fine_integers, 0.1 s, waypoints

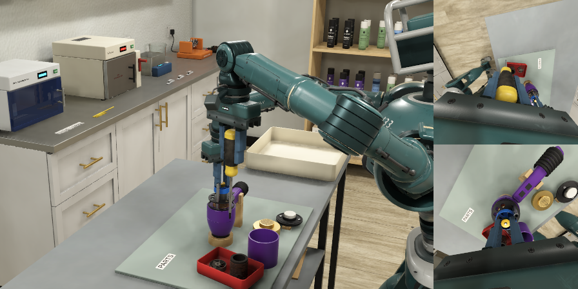R 535 -5 1016, 0 0 -100, -66 -75 0, 18. L 428 298 1215, 0 1 -100, 88 -47 0, 29. Base. Camera 149 1352 1622, 27 -90 -33, -96 -29 2
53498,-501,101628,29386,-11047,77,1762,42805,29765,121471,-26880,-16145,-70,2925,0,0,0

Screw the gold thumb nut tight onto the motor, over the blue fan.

53487,-516,101679,29430,-10959,104,2762,42816,29763,121493,-26952,-16002,-77,104,-1,8,3
